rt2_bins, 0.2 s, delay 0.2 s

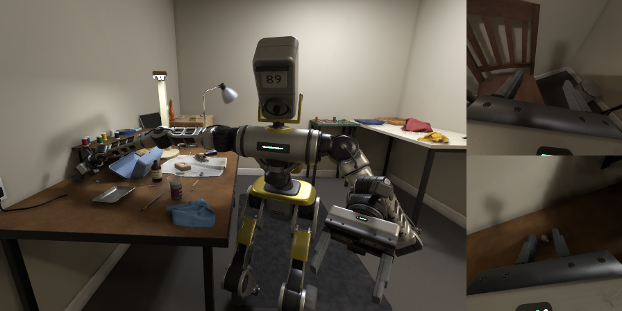R 241 -925 15, 18 -75 -64, -97 -23 0, 32. L 530 228 139, 89 -24 -39, -26 -97 0, 80. Base. Camera 866 184 424, -88 -39 -28, -41 91 0

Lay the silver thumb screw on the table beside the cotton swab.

0 128 128 128 128 128 128 254 128 128 128 128 128 128 70 128 128 128
